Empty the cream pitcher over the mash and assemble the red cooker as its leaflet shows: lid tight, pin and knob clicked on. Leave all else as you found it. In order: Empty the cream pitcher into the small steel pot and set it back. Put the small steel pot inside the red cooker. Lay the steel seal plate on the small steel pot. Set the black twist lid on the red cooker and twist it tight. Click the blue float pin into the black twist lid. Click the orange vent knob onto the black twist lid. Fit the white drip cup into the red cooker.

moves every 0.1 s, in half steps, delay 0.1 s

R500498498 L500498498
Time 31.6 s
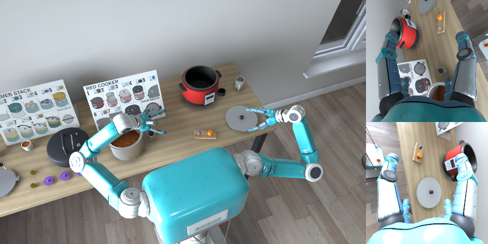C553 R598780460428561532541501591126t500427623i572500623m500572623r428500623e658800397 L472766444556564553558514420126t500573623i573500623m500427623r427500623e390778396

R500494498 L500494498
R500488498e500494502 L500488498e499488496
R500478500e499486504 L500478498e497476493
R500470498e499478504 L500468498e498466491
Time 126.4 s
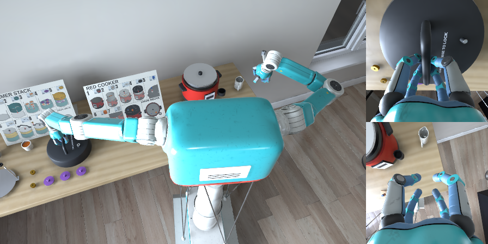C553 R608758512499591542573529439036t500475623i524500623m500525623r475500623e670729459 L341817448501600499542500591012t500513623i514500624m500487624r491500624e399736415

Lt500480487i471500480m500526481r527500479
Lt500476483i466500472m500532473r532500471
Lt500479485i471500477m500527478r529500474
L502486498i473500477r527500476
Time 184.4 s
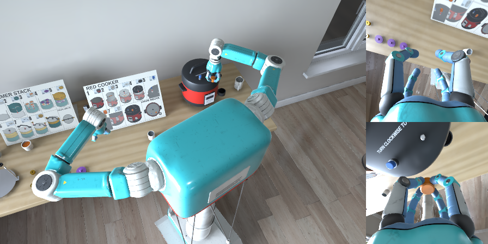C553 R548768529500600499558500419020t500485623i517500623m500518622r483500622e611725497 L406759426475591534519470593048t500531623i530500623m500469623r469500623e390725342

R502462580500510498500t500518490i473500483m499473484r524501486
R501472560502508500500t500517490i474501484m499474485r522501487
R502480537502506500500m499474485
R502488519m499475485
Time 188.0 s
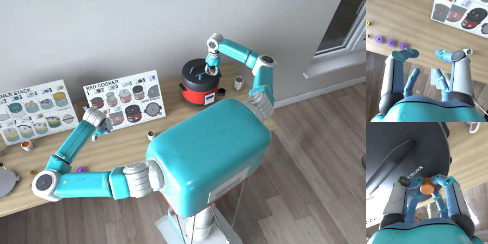C553 R549777544500600500553500415020t500484623i517500622m500518622r483500622e604728499 L406759426475591534519470593048t500531623i530500623m500469623r469500623e390725342

Rt499519489i472501482m497472483r523501487
Rt499521487i469501479m498469479r526501484
Rt499523485i467501476m498467476r529501481
R501498496t499524484i466501474m498466475r530501480
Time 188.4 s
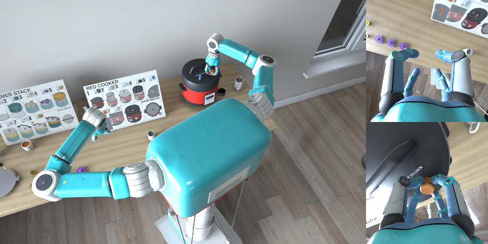C553 R549777544500600500553500415020t500485623i517500622m500518622r483500622e604728499 L406759426476591534519470593048t500531623i530500623m500469623r469500623e390725342

R501502496t499524484i466501474m498466475r530501480
R501506496t499524484i466501474m498466475r530501480
R501512496i466501474m497466475r530501480
R501514496t499524484i466501474m497466475r530501480
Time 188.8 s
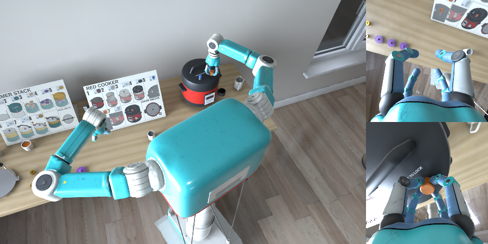C553 R549779544500600500552500415020t500485622i516500622m500518622r483500622e604729499 L406759426476591534519470593048t500531623i530500623m500469623r469500623e390725342

R501516496t499524485i466501475m497466476r529501481
R501520496t499524485i466501475m497466476r529501481
R501524496t499523485i466501475m497466476r529501481
R499524496i467500476m500467478r531500478
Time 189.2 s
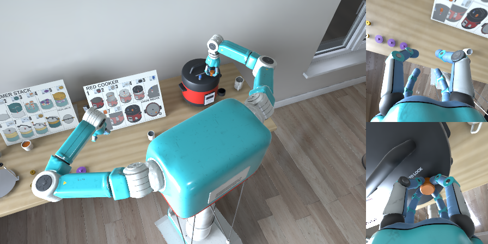C553 R549779544500600501552501415019t500485622i516500622m500518622r483500622e604729499 L406759425475591534519470593048t500531623i530500623m500469623r469500623e390725342

hold
hold
R501510496t500518489i473500483m500474484r524500485
R500500498t500506497i490500496m500490496r509500496
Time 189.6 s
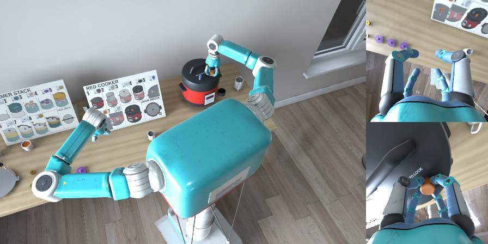C553 R549779544500600501552501415020t500485622i517500622m500518622r483500622e604729499 L406759425475591534519470593048t500531623i530500623m500469623r469500623e390725342

R500498498t500499500i501500500m500501500r499500500
Rt500498500i502500500m500502500r499500500
Rt500497500i502500500m500502500r498500500
Rt500497500i503500500m500503500r497500500
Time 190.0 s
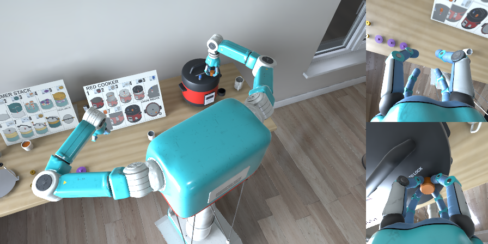C553 R549779544500600500553500415025t500482623i520500623m500521622r481500622e604729499 L406759426476591534519470593048t500531623i530500623m500469623r469500623e390725342

Rt500495500i504500500m500504500r495500500
Ri504500500r496500501
Rm500501501
R500488498t500498500
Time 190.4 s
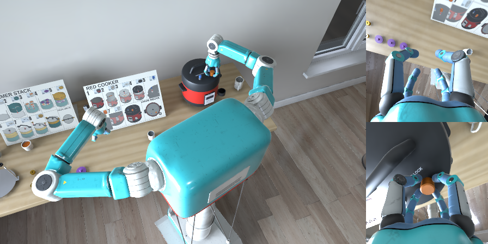C553 R549779544500600500553499415033t500477623i523500623m500524622r477500623e604729499 L406759426476591534519470593048t500531623i530500623m500469623r469500623e390725342

R500476498
R500456498
R497444493502500502500t500495501i505500500m500505500r495500500
R474442471510502510500t500489501i512500500m500512500r488500500
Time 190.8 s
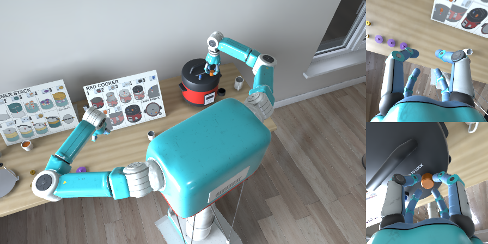C553 R548771543500600500553500415036t500475623i525500623m500524623r476500623e605725499 L406759426475591534519470593048t500531623i530500623m500469623r469500623e390725342

R446450447516504520500t500490500
R426468428519504525500i507500500
R416486417521504525500
R411508414519504523500t500499500
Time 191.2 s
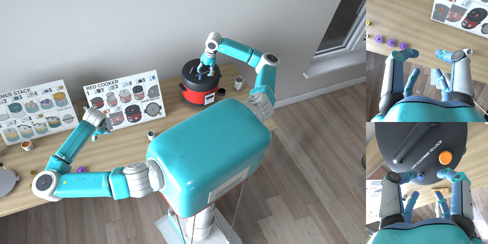C553 R533765530484598515548521415057t500465623i535500623m500535623r465500623e607726498 L406759426475591534519470593048t500531623i530500623m500469623r469500623e390725342

R412526419516504520500
R415542423511504513500
R418554426506504508500
R418560426505504507500
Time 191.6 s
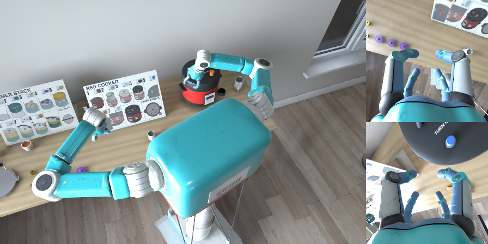C553 R514774514476594525543533416058t500465623i535500623m500536623r465500623e597736499 L406759426475591534519470593048t500531623i530500623m500469623r469500623e390725342

R420562427503504507500
R422562429501504506500
R423562431500504508500
R422562429497502512500
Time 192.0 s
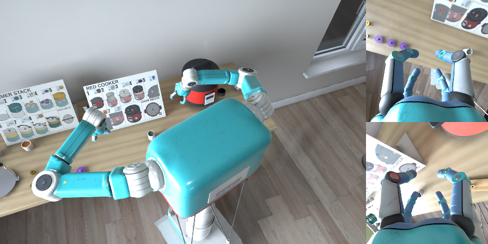C553 R496788499472592527539537415058t500465623i535500623m500536623r465500623e581748495 L406759426475591534519470593048t500531623i530500623m500469623r469500623e390725342

R422562429497500514500
R422560429495500515500
R421560431492500517500
R423560431492500517500
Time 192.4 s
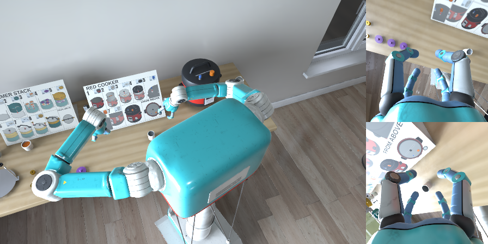C553 R478802484463590524535537414058t500465623i535500623m500536623r465500623e568760487 L406759426475591534519470593048t500531623i530500623m500469623r469500623e390725342

R427558434493500515500
R437550443495500513500
R449538454495500511500
R468526468496500507500
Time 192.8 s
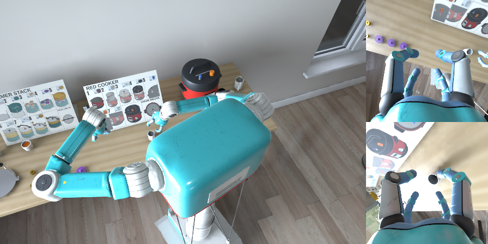C553 R464814472454587520531537412058t500465623i535500623m500536623r465500623e558767477 L406759426475591534519470593048t500531623i530500623m500469623r469500623e390725342

R482514481499500506500
R492504492
hold
hold
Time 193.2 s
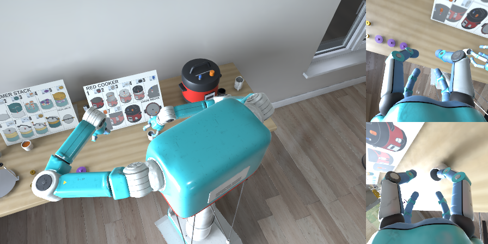C553 R461816470452586519530537412058t500465623i535500623m500536623r465500623e557769475 L406759426476591534519470593048t500531623i530500623m500469623r469500623e390725342

hold
hold
hold
R502498500
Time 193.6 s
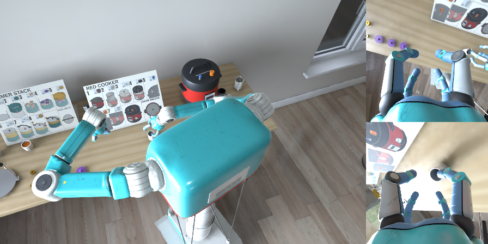C553 R462816470452586519530537412058t500465623i535500623m500536623r465500623e557769475 L406759426476591534519470593048t500531623i530500623m500469623r469500623e390725342

hold
hold
hold
R502504498
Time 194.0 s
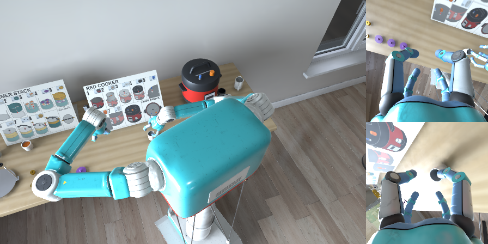C553 R462817470452586519530537412058t500465623i535500623m500536623r465500623e557769475 L406759426476591534519470593048t500531623i530500623m500469623r469500623e390725342

R502514498498502500500
R502526498
R502534498
R500536498
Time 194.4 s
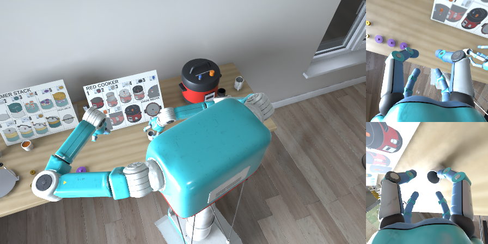C553 R462822470453586519529536411058t500465623i535500623m500536623r465500623e557771473 L406759426476591534519470593048t500531623i530500623m500469623r469500623e390725342

R496532499
R494530501
R494530501
R496526501
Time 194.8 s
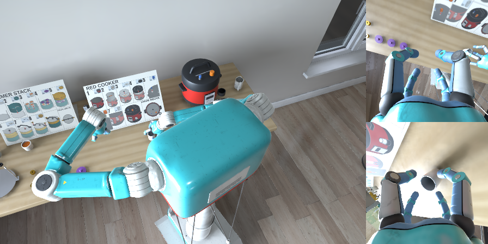C553 R461829470453586519529536411058t500465623i535500623m500536623r465500623e557772471 L406759426476591534519470593048t500531623i530500623m500469623r469500623e390725342

R498518500
R500508498
hold
hold
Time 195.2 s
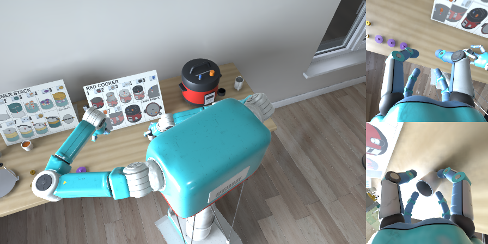C553 R461833470452586519529536411058t500465623i535500623m500536623r465500623e556773469 L406759426476591534519470593048t500531623i530500623m500469623r469500623e390725342

hold
Rt500505500i495500500m500495500r505500500
hold
Rt500505500i495500500m500494500r505500500
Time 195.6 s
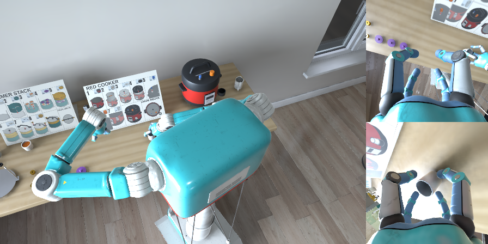C553 R461833470453586519529536411051t500468623i532500623m500533623r468500623e556773469 L406759426476591534519470593048t500531623i530500623m500469623r469500623e390725342

R500498500t500505500i495500500m500494500r505500500
Rt500505500i495500500m500494500r505500500
Rt500505500i495500500m500494500r505500500
Rt500501500i495500500m500497500r505500500
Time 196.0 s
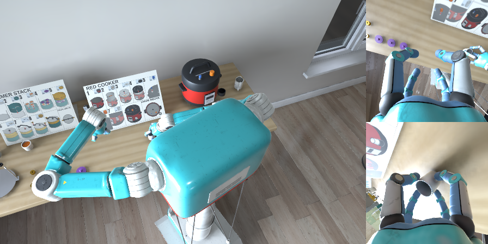C553 R461833470453586519529536411041t500473623i527500623m500527624r472500623e556773469 L406759426476591534519470593048t500531623i530500623m500469623r469500623e390725342

Ri499500500m500498499r501500500
Rt500506498i492500497m500490496r508500497
Rt500512496i485500494m500483493r516500494
Rt500515494i480500491m500479491r520500491
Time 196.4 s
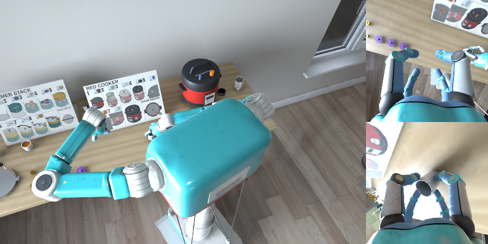C553 R461833470453586519529536411038t500474623i525500623m500525623r474500623e556773469 L406759426476591534519470593048t500531623i530500623m500469623r469500623e390725342

hold
R500494498
R500486500e500492510
R502474500
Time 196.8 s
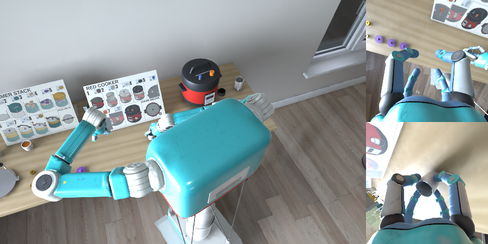C553 R461832470452586519529536411036t500475623i525500623m500525623r475500622e555772470 L406759426476591534519470593048t500531623i530500623m500469623r469500623e390725342

R502462498
R511446505
R529432517500498500500
R554428533
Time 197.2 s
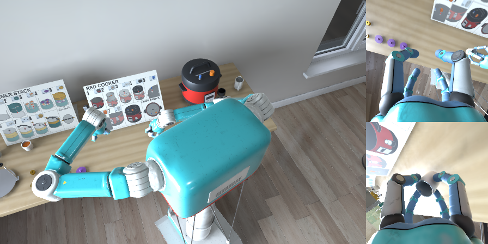C553 R463821472452586519530536412036t500475623i525500623m500525623r475500622e559770475 L406759426476591534519470593048t500531623i530500623m500469623r469500623e390725342

R577430548
R592434556500498500500
R596436557e598460549
R595436559500498500500e599452545
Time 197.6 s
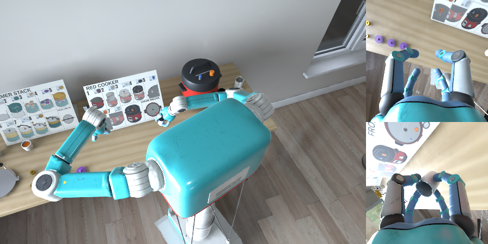C553 R482806483452586518531536412036t500475623i525500623m500525623r475500622e577763486 L406759426476591534519470593048t500531623i530500623m500469623r469500623e390725342

R593438558e599450535
R593438558500498500500e599446526
R593436558e600438521
R593436558500498500500e600432512
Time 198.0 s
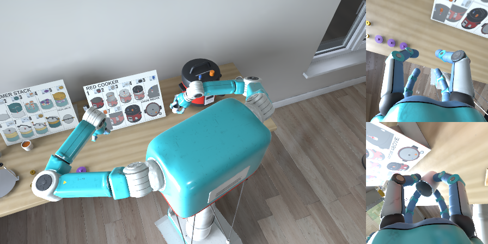C553 R502793496451585518532537412036t500475623i525500623m500525623r475500622e599751492 L406759426476591534519470593048t500531623i530500623m500469623r469500623e390725342

R592438558500496500500e598424504
R593438558
R593436558
R593438558500498502500
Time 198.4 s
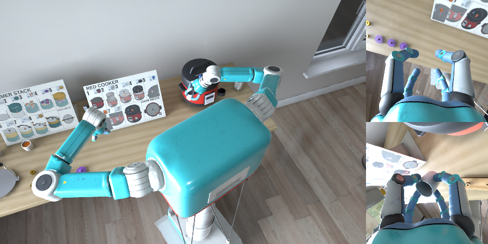C553 R522779509450585517533537413036t500475623i525500623m500525623r475500622e620734491 L406759426476591534519470593048t500531623i530500623m500469623r469500623e390725342

R595440559
R599448561500498500500
R600460564
R604478567500498500500
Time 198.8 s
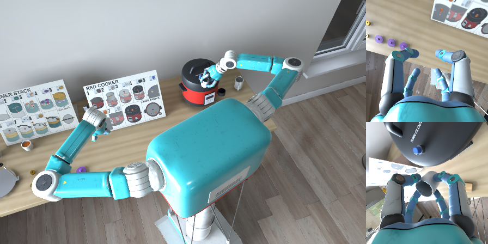C553 R543768522449585517534537414036t500475623i525500623m500525623r475500622e635716483 L406759426476591534519470593048t500531623i530500623m500469623r469500623e390725342

R606494567
R602518564
R592546558502498502500
R572576545
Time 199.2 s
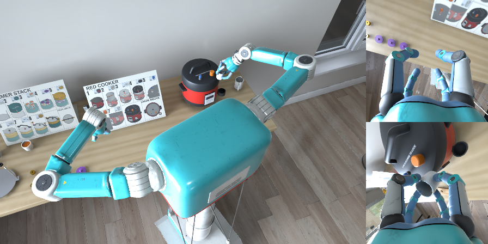C553 R565771535448584516535538414036t500475623i525500623m500525623r475500622e641710476 L406759426476591534519470593048t500531623i530500623m500469623r469500623e390725342

R545602529
R525606516
R514592509
R509566504
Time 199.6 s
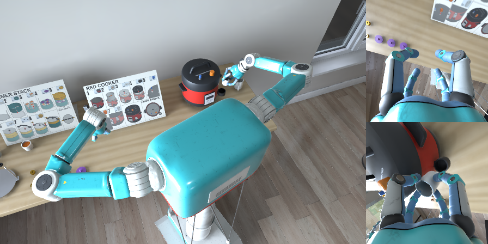C553 R573793540448584516535538414036t500475623i525500623m500525623r475500622e641724477 L406759426476591534519470593048t500531623i530500623m500469623r469500623e390725342

R506542501
R504522501
R502508500
hold
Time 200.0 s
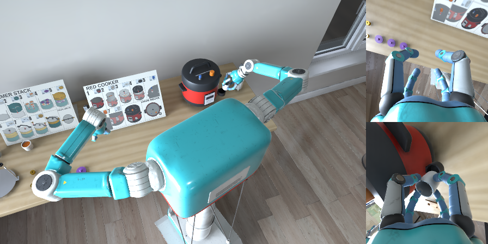C553 R574800541448584516535538414036t500475623i525500623m500525623r475500622e640729477 L406759426475591534519470593048t500531623i530500623m500469623r469500623e390725342

R500496498500498500500
Rr517500493
hold
hold
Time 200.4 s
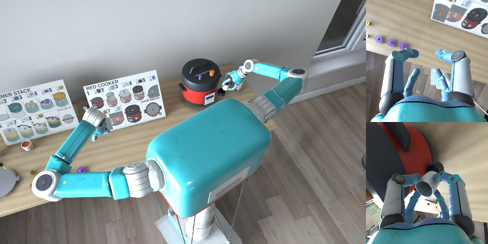C553 R574799541448584516536538415036t500475623i525500623m500525623r475500622e640729477 L406759426475591534519470593048t500531623i530500623m500469623r469500623e390725342

R495502503498502498500
R488506506499502496500
R479510510497504493500
R479514510495504493500
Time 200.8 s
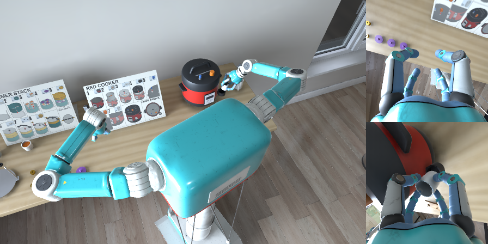C553 R572801542450585516536537414036t500475623i525500623m500525623r475500622e638730478 L406759426475591534519470593048t500531623i530500623m500469623r469500623e390725342

R484516507497502495500
R491516502
R498514500
R500512500
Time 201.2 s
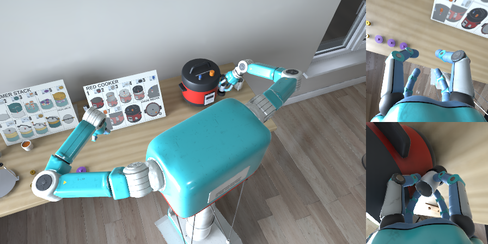C553 R569805543453587515535534413036t500475623i525500623m500525623r475500622e634734481 L406759426475591534519470593048t500531623i530500623m500469623r469500623e390725342

R500508500
R500506500
hold
hold
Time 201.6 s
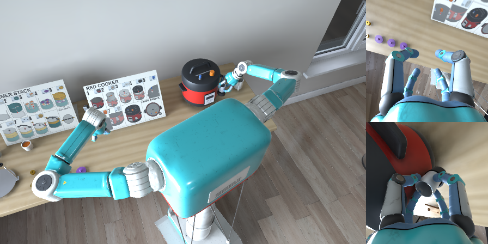C553 R569807543453587515535534413036t500475623i525500622m500525623r475500622e634735481 L406759425475591534519470593048t500531623i530500623m500469623r469500623e390725342

hold
R502498498
R502496498
R500492498
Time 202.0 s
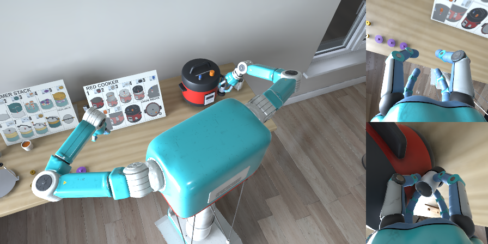C553 R569806543453587515535534413036t500475623i524500622m500525623r475500622e634735481 L406759426476591534519470593048t500531623i530500623m500469623r469500623e390725342

R500488498
hold
R500496498
R500502498
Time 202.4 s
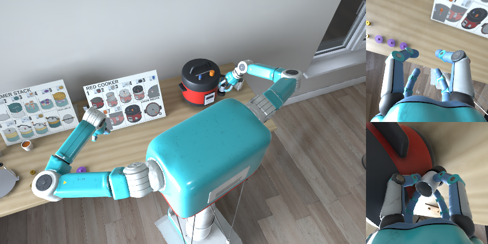C553 R569805543453587515535534413036t500475623i525500622m500525623r475500622e634734481 L406759426475591534519470593048t500531623i530500623m500469623r469500623e390725342

R500506498
R500506498
R500504498
R502502498
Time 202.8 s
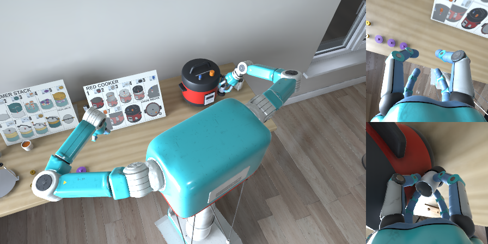C553 R569807543453587515535534413036t500475623i525500622m500525623r475500622e634735481 L406759426475591534519470593048t500531623i530500623m500469623r469500623e390725342

hold
hold
hold
R500500500
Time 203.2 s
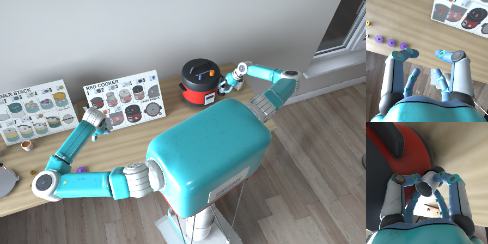C553 R569807542453587515535534413036t500475623i524500622m500525623r475500622e634735481 L406759426475591534519470593048t500531623i530500623m500469623r469500623e390725342

R500504500
R500506500
R502510500
R502512500
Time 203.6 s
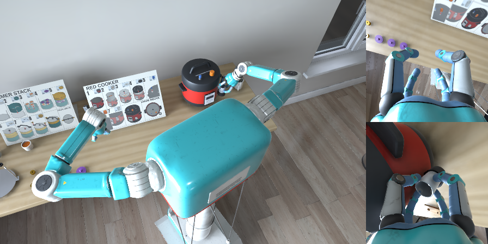C553 R569808542453587515535534413036t500475622i524500622m500525623r474500622e634735481 L406759425475591534519470593048t500531623i530500623m500469623r469500623e390725342

R502514500
R502514500498500498500
Rt500510496i487500495m501485494r515500495
Rt500503499i496500499m500495499r505500499
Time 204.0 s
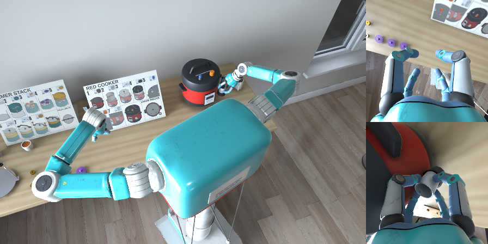C553 R569809542454587515536533413035t500476622i524500622m500525623r475500622e633736481 L406759425475591534519470593048t500531623i530500623m500469623r469500623e390725342

Rt500499500i501500500m500501500r499500500
Rt500497500i502500500m500502500r498500500
Rt500496500i503500500m500502500r497500500
Rt500496500i504500500m500503500r496500500
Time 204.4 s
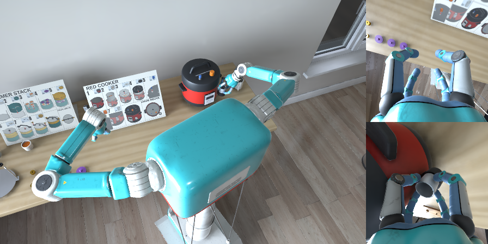C553 R569810542454587514536533413041t500474622i526500622m500528623r473500623e633736481 L406759425476591534519470593048t500531623i530500623m500469623r469500623e390725342

Rt500495500i505500500m500505499r496500500
Rm500504500
Rt500497501i503500501r498500500
hold
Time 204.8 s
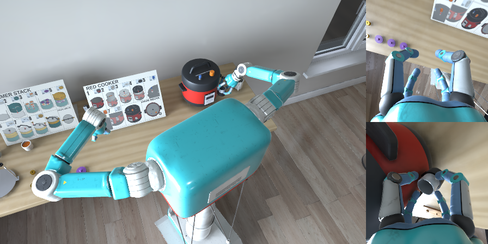C553 R569810542454587514536533413051t500468623i531500623m500532623r468500623e633736481 L406759426475591534519470593048t500531623i530500623m500469623r469500623e390725342

R500498500
Ri501500500
hold
hold
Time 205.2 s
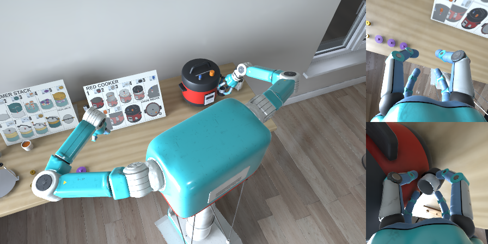C553 R569810543454587514536533413052t500467623i532500623m500532623r468500623e633737481 L406759426475591534519470593048t500531623i530500623m500469623r469500623e390725342

R502490500
R502484500
R506476499
R511470498t500496500i504500500m500504500r496500500
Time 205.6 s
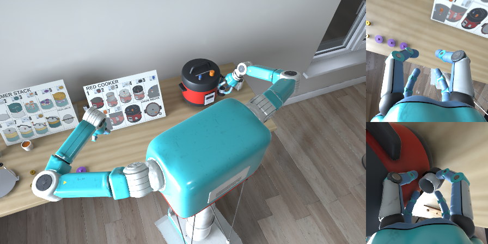C553 R569807543454587514536533413052t500467623i533500623m500532623r468500623e634735481 L406759426476591534519470593048t500531623i530500623m500469623r469500623e390725342

R526462494t500491500i509500500m500509500r490500500
R542458487
R560448481r494500500
R575442476500502502500
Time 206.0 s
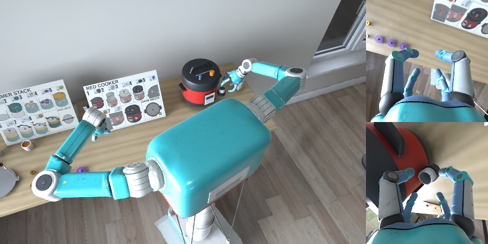C553 R578798540454587515536533413068t500459623i541500623m500540623r459500623e640726477 L406759426476591534519470593048t500531623i530500623m500469623r469500623e390725342

R575442476
R566448478
R548462486
R531476491498500500500
